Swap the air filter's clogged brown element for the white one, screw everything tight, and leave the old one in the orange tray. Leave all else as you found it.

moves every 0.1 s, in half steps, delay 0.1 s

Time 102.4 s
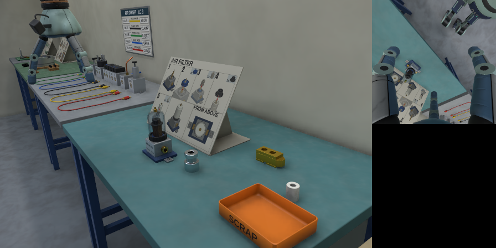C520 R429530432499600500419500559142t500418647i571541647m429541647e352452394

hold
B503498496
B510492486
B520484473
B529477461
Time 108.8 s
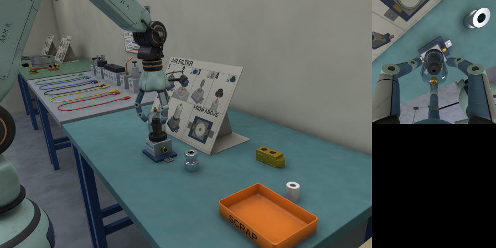C520 R475575474499600500452499412058t500464647i532519647m467519647e427463421

Rt500506500i495497500
Rt500501500i495497500
Rt500506498i493496498m508495498
Rt500516493i481489491m521487492
Rt500526488i470483483m533481484
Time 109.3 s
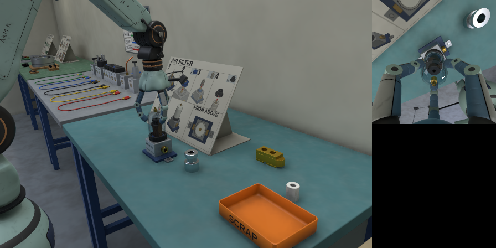C520 R475575474499600500452499412051t500469647i527516647m467519647e427463421

Rt500528487i467481480m535480482
R500500500i468482481
hold
Rt500526488
R497500499500496500500m534479482
R497500499500490500500
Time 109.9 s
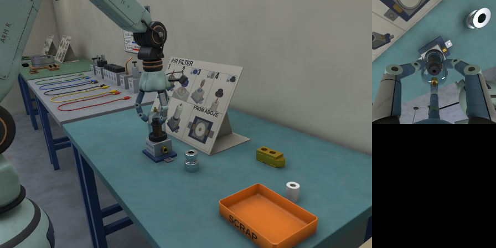C520 R475575474499600500452499412048t500471646i526515646m469519646e427463421

R496498500500482500500
R496498500500472500500
R494500502500450500500
R492498503500418500500i472480482m537484483
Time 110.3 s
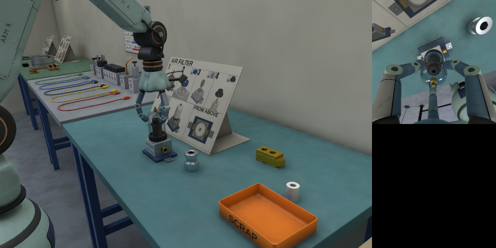C520 R476575474499600500469500405048t500471646i524517646m466516646e427463421

R492498501500398500500
R494498500500392500500
R493498498500392500500
R495498498500392500500i468482482m533481483
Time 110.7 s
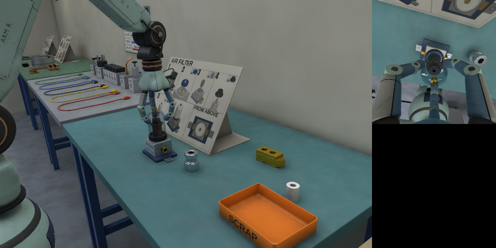C520 R475575475499600500541500409048t500471646i527514646m469519646e427463421

R497498497500392500500
R497498497502394499500i467483481m532480483
R499498496502394499500
R499500496500394500500
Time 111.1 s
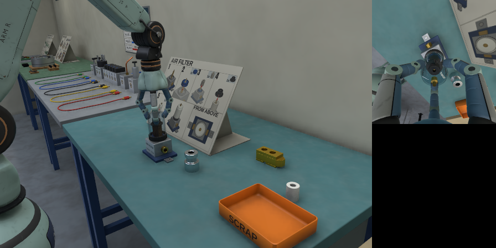C520 R474575475499600500594501467048t500471646i527514646m470519646e426462421

R499500496499394498500
R500498496500394500500
R500498496500394500500
R503500497502392499500
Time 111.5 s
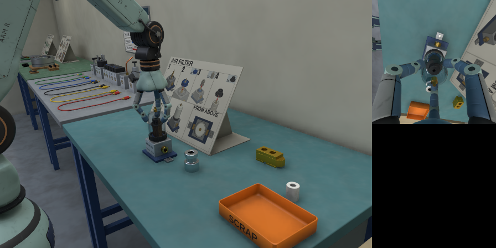C520 R473575475499600500589501545048t500471646i527514646m469519646e426462421

R503498497502394499500i467484481m532479483
R503498497500394500500
R504500499500394500500
R504498499500394500500
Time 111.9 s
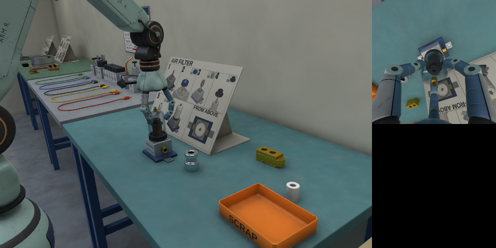C520 R473575474499600500530501596048t500471646i526515646m469518646e426462420

R504498500502392499500
R504500500502394499500
R504498500500394500500
R505498502500394500500
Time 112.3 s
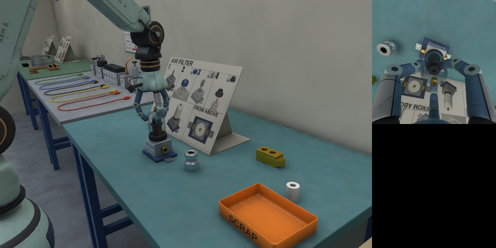C520 R474575473499600500452500588048t500471646i526515646m469518646e426462420

R503500503502394499500
R503498503502392499500
R502498506500394500500
R502500506500394500500
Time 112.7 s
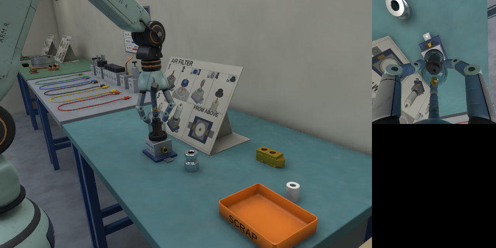C520 R475575473499600500406499535048t500471646i526515646m469518646e426462420

R500498504502394499500
R500498504502394499500
R498500505500418500500
R497500503500460500500
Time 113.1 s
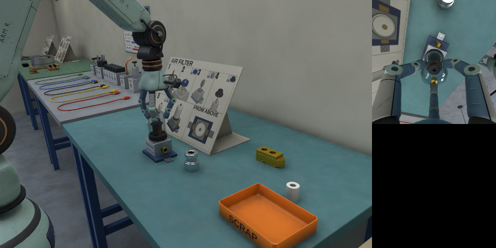C520 R475575474499600500410499457048t500471646i526515646m469518646e426462421

hold
R496500501500498500500
hold
R496500501500502500500t500514495i482492493m518489494
R494500502500504500500t500501500i499500500m501500500
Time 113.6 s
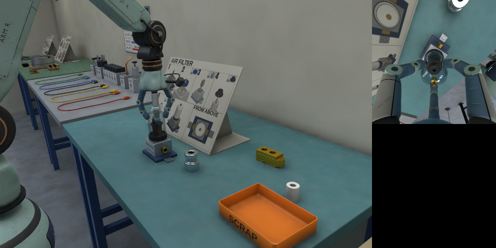C520 R475575474499600500419500442048t500471646i526515646m469518646e426462421

R494500502500512500500t500498500i502501500m498501500
R494500502500522500500t500496500i503502500m496502500
R494500502500544500500t500490500i507506500m492504500
R496500501501576502500t500489500i507507500m494503500
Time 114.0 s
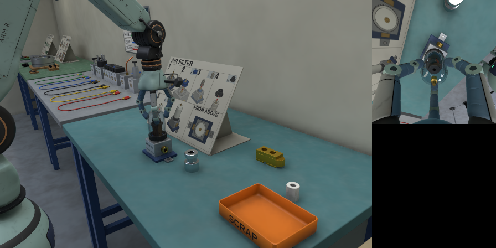C520 R475574474500600500414500450054t500467647i531515646m467519646e426462421

R500500500501598502500m498501500
R502500499498602501500t500497500i502502500m501499500
R500500500498602501500t500501500
R500502500500604500500
